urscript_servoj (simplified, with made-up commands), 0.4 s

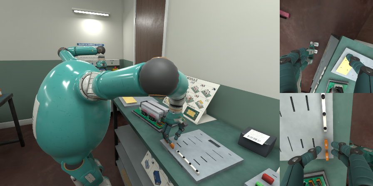R joints 81 111 -84 129 -85 67 47, 314 -408 68, 0 0 -100, -98 19 0, 24, tips 0 -21 145, 12 20 146, -12 20 147. L joints 109 123 -81 132 -66 94 42, 267 403 220, -1 0 -100, 99 15 -1, 105, tips 0 62 145, 12 -61 147, -12 -61 147. Torso joints 465. Base. Camera -145 -787 482, 54 78 -31, 83 -56 2
right: servoj([1.4129, 1.9337, -1.4629, 2.2556, -1.4824, 1.1710, 0.8210])
right: rq_move(206)
right: set_thumb([0.000, -0.021, 0.145])
right: set_index([0.012, 0.020, 0.146])
right: set_middle([-0.012, 0.020, 0.147])
left: servoj([1.9028, 2.1441, -1.4107, 2.3103, -1.1524, 1.6452, 0.7376])
left: rq_move(42)
left: set_thumb([0.000, 0.062, 0.145])
left: set_index([0.012, -0.061, 0.147])
left: set_middle([-0.012, -0.061, 0.147])
set_torso([0.465])
set_base([0.000, 0.000, 0.0000])

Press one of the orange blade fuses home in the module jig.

right: servoj([1.3601, 1.9042, -1.4917, 2.2465, -1.5408, 1.0951, 0.8388])
right: rq_move(255)
right: set_thumb([0.000, -0.010, 0.141])
right: set_index([0.012, 0.010, 0.144])
right: set_middle([-0.012, 0.010, 0.144])
left: rq_move(41)
left: set_thumb([0.000, 0.061, 0.145])
set_base([0.000, 0.000, -0.0001])
